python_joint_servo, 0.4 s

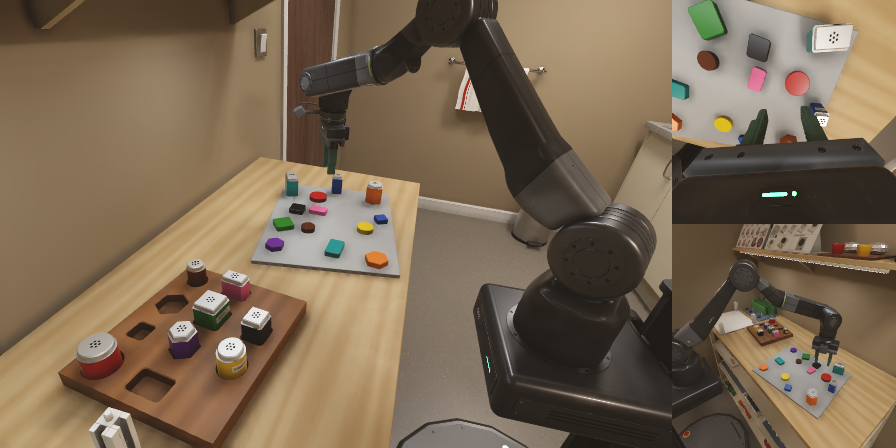R joints 33 54 54 0 72 -58, 565 -411 125, 0 1 -100, 42 -91 -1, 47. Torso joints 499. Camera 384 537 497, 13 -86 -50, -98 -20 8
arm.servo_j([0.584, 0.949, 0.939, 0.006, 1.256, -1.020])
arm.gripper.move(0.047)
torso.move(0.499)

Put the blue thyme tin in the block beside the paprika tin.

arm.servo_j([0.689, 1.068, 0.742, 0.001, 1.334, -0.952])
